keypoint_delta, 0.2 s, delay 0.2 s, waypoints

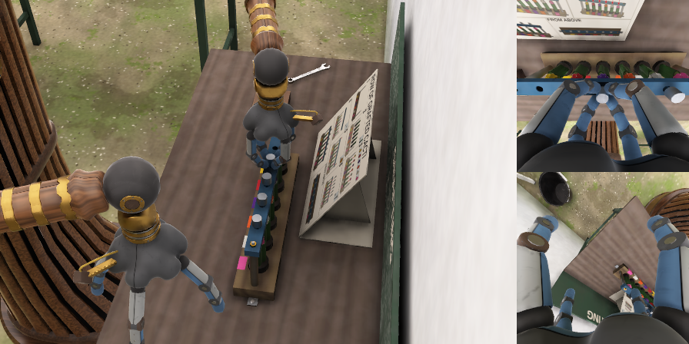R -195 948 644, 0 100 0, 17 0 99, 195, tips 0 -110 179, 109 0 179, 0 109 179, -109 0 179. L 12 1120 1167, 0 100 0, 57 0 -82, 18, tips 0 18 179, 19 0 179, 0 -20 179, -19 0 180. Base. Camera 1328, -1 71 71, 100 2 0

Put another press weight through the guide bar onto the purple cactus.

R500500500501500500501501500 L500500500503500496498500503t500502500i502500500m500499500r498500500 B500500500
